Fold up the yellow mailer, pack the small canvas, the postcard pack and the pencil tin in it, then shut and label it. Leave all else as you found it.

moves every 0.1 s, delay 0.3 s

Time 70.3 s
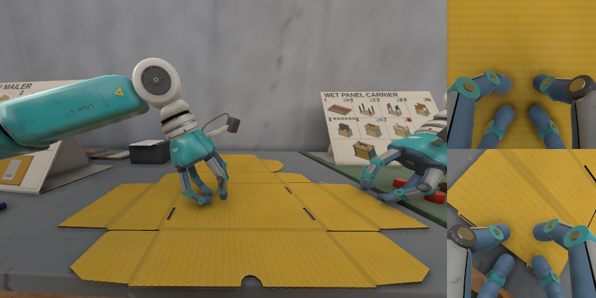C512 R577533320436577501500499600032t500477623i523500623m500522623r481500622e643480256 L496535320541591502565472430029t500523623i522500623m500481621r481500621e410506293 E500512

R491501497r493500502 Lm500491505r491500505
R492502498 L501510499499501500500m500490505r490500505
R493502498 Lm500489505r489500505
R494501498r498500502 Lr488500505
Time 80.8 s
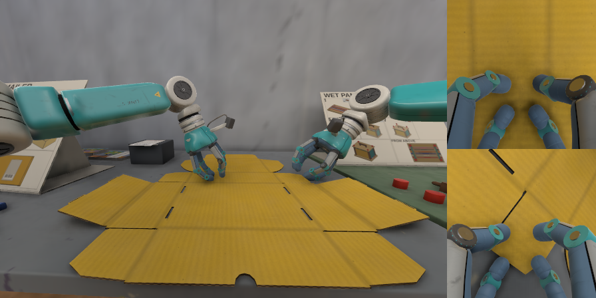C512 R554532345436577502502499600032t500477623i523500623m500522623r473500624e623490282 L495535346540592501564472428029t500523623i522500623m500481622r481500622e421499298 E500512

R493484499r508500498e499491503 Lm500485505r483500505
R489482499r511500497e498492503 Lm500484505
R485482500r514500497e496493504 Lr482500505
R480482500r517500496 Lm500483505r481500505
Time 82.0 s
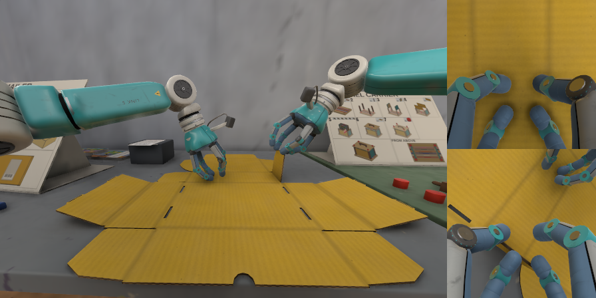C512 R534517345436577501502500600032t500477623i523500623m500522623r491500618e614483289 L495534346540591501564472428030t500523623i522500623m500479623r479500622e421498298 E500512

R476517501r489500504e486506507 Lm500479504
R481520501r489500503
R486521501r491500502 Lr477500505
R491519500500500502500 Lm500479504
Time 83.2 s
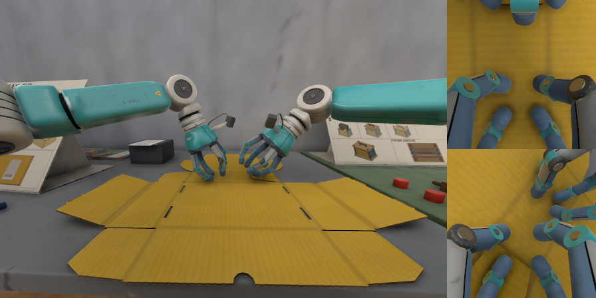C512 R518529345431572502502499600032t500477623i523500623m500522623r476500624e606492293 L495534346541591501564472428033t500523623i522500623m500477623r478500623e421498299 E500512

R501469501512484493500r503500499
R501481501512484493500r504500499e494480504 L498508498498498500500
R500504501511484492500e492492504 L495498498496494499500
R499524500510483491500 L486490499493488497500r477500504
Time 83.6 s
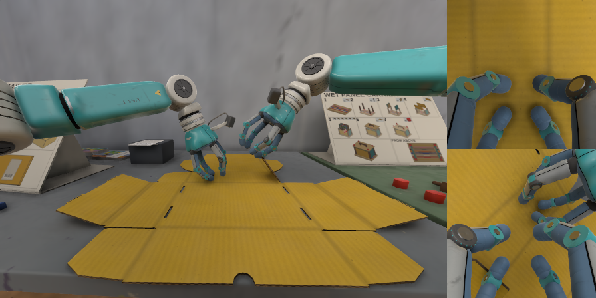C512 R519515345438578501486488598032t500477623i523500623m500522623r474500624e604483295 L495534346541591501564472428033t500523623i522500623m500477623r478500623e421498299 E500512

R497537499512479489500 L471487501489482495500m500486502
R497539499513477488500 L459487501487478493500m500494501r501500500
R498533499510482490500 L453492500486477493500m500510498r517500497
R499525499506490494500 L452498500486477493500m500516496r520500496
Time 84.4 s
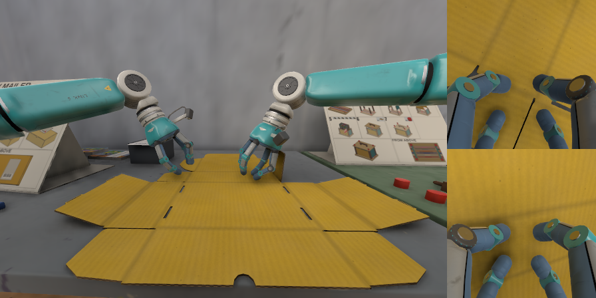C512 R519533345459591501437471572031t500478623i523500623m500522623r478500623e595485298 L471529346553585498582448475039t500523623i522500623m500470625r472500625e403501292 E500512

Rt500496503r496500502 L489513501497495494500
R499510499t500495503 L498513501499499495500
Rt500494503r495500502
Rt500493504r494500502 L501503501
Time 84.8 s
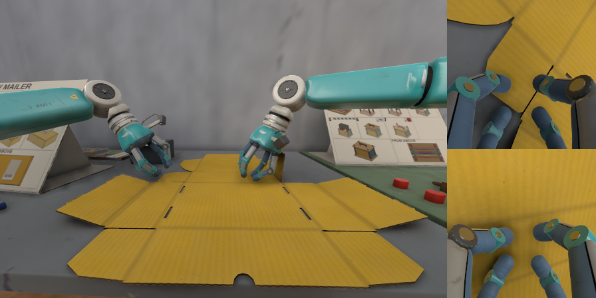C512 R519534345459591501436470571028t500481621i523500623m500522623r480500622e596486298 L459531346561579499579439499033t500523623i522500623m500477623r477500623e392504286 E500512

Rt500492504r494500503 L501502500500500500500m500497501
Rt500491505r493500503 L501502500m500496501e502505499
Rt500490505 Lm500495501
Rt500489505r492500503
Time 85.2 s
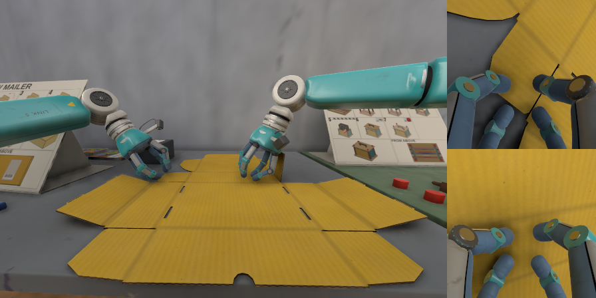C512 R519534345459591502436470571028t500481621i523500623m500522623r480500622e595486298 L458533347564577499577436499030t500523623i522500623m500480623r477500623e392507284 E500512

L502502500m500494501
Rt500488504r491500503 L505501500
Rt500487504 L507501500m500494502
Rt500486505r490500504 L508501500500500499500m500494502
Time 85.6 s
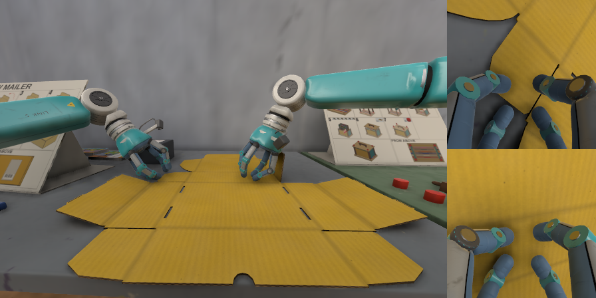C512 R519534345459591501436471571028t500481622i523500623m500522623r480500622e595486298 L458533347564577500577436499030t500523623i522500623m500480622r477500623e392508284 E500512

Rt500485505 L507501500
Rt500485505r489500504
R499511499499500500500t500484505r488500503 L505501500
L505498500m500498501
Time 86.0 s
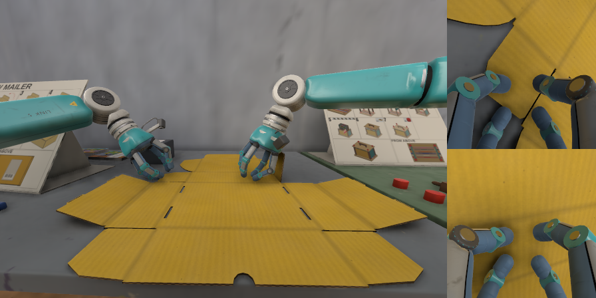C512 R519534345459591502436471571028t500481622i523500623m500522623r480500622e595486298 L460533347564577500577436500034t500523623i522500623m500476623r477500623e393508285 E500512

Rt500483505r487500503 L505494500
R499511499t500483505 L505491500m500501501
Rt500482505r487500504 L505487500m500504500
L507484500m500507499
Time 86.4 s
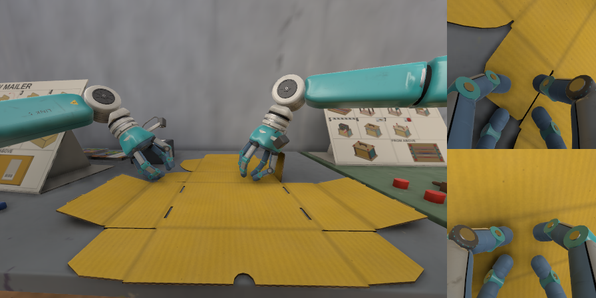C512 R519534345460592501436471571029t500480622i523500623m500522623r479500622e595485298 L461532347564577500577436500037t500523623i522500623m500473624r477500623e393507285 E500512

L510482500500500500500m500510498
L515481500m500512497
L519482500m500515496
L524485500m500518496
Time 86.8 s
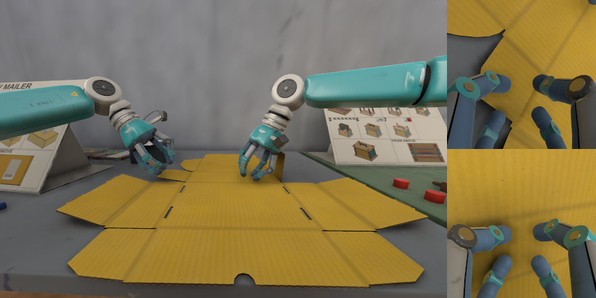C512 R519534346460592501436471571030t500479622i523500623m500522623r478500623e595485299 L462527346564577500577436500043t500523623i522500623m500467626r477500623e393505286 E500512

Rr488500503 L529489499m500520495
L532495499m500514497
L529498500m500503501
L529500500m500497503
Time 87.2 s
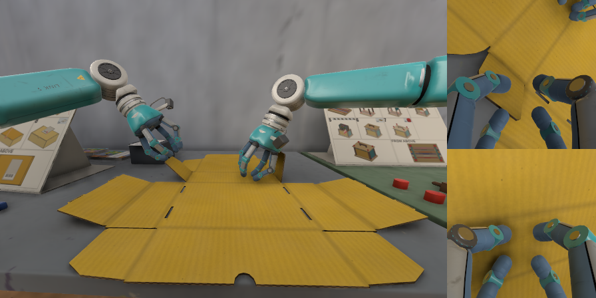C512 R519534346460592502436471571031t500479622i523500623m500522623r478500623e595485299 L470518347563577500577437500026t500523623i522500623m500484620r477500623e398500291 E500512

L531502499m500493504
L530507499m500490505
L528512500m500488505
L525517500m500488504
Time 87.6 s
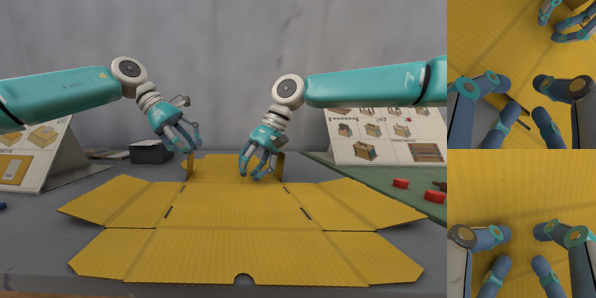C512 R518533346460592502436471571031t500479622i523500623m500522623r477500623e595485299 L481518346564577500577436500020t500523623i522500623m500490619r477500623e403500293 E500512

L520519500m500491502
Rr487500504 L514522500m500493501
L509519500500500498500
Rt500484504 L503512500500500495500
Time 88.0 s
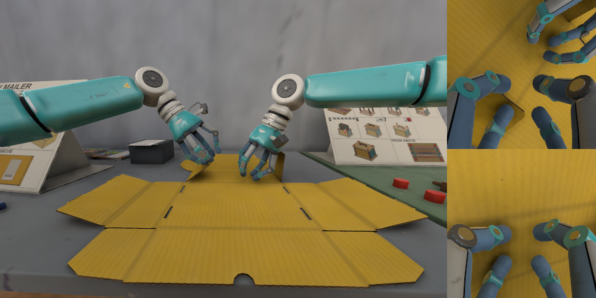C512 R518533346460591502436471571031t500478622i523500623m500522623r477500623e595485299 L493524346564577500577436500031t500523623i522500623m500479624r477500623e411502295 E500512

L499506501500500493500
hold
hold
hold
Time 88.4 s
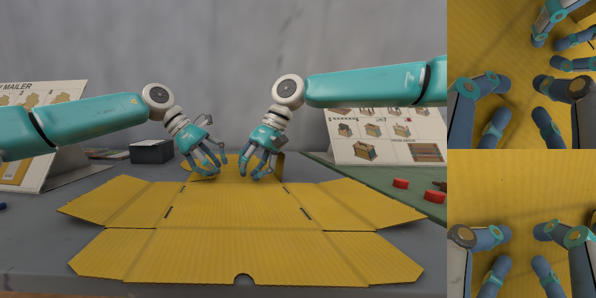C512 R518533346460592502436471571031t500478622i523500623m500522623r477500623e595485299 L496530346567574500574433500032t500523623i522500623m500478623r477500623e413507294 E500512

hold
L501500501m500493503
Rt500485505 L501489501500500501500
L500476500501501503500m500493503e503488506
L499467500506507506500
R500512498t500485504 L499465500511514507500m500501500
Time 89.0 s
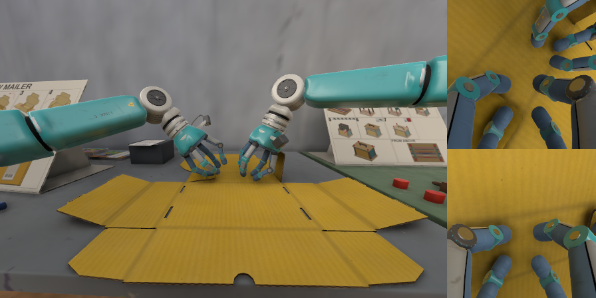C512 R518533346460592502436470571031t500478622i523500623m500522623r478500623e595485299 L496530346569572500572431500031t500523623i522500623m500479622r477500623e413508293 E500512

L499469496513517507500m500504499
R500510497 L499478489513517507500m500505498
R499501494498503502500r486500504 L499495474510515507500
R498490488496506503500e508495498 L499511459508512506500
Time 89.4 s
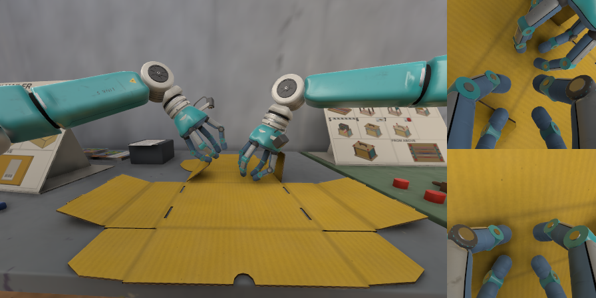C512 R518533346460591502436471571031t500479623i523500623m500522623r478500623e595485299 L495518346563578500577437486037t500523623i522500623m500472625r477500623e414499297 E500512

R496485474494510503500t500489503e515491495 L500517450507511505500
R493483461494514503500t500503500r497500500 L500518448506511505500
R494489454493515502500t500511497r509500497 L501518449506511506500
R498495452492515501500t500511497r511500497 L501519449506512506500
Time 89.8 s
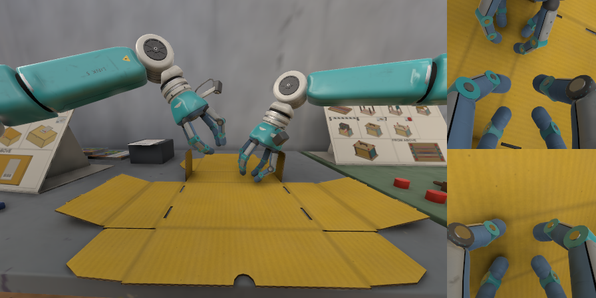C512 R518531342458591501441472576043t500466626i523500623m500522623r467500627e599483297 L495517332554584499576451457033t500523623i522500623m500477623r477500623e409499295 E500512

R514498457492514503500r510500497 L500518450506512505500e495513494
R530499464492513505500t500503499 L500518451506511505500e498513495
R539500468492512505500 L501516460505508505500e501510496
R541500469493512505500 L501515472504506503500
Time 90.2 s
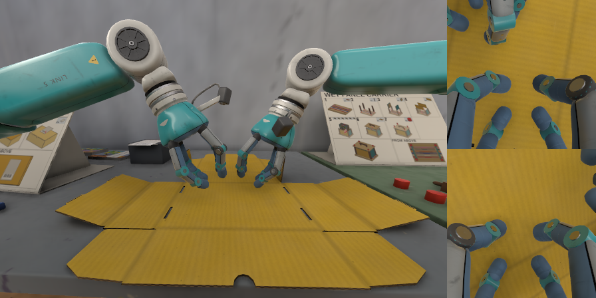C512 R516528325456590501458478588035t500474624i523500623m500522623r472500625e605481294 L495524312547588499571461441033t500523623i522500623m500477623r477500623e405502293 E500512

R541501470493511505500 L500516485
R541501470492511505500 L500516494500501501500
R540500471492512505500e537486451 L500510499
R538501472493511505500e531481450 Lm500497502
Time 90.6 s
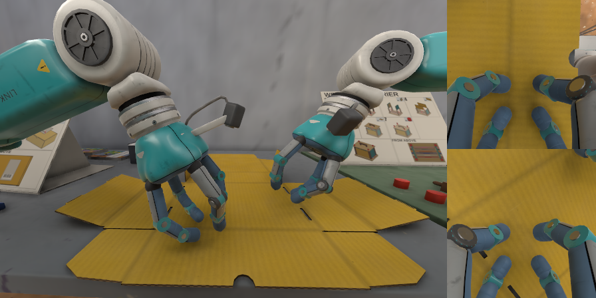C512 R531528310450586501477486596032t500477623i523500623m500522623r477500623e624481281 L495533295541591500565471430033t500523623i522500623m500477623r477500623e405507291 E500512

R531503478495509505500 L501507500499500500500r496500503
R522505485496506505500 Lm500494503r494500504
R512511492497503506500 Lm500494504
R505514497499501506500 L501507500m500493504r492500504
